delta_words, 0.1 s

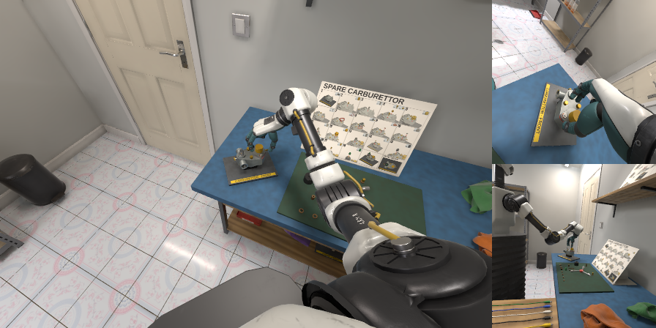R 60 543 541, -5 100 0, -100 -5 8, 52, tips 15 13 125, 24 81 126, 6 81 126, -10 40 66, -21 39 60. Base. Head -26 49. Camera 694, 0 76 65, 100 0 0

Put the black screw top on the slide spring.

R right 65 near 16 tipaway 0 open 1t500499500i500501500m500501500r500500500l500500500 B500500500 E501500
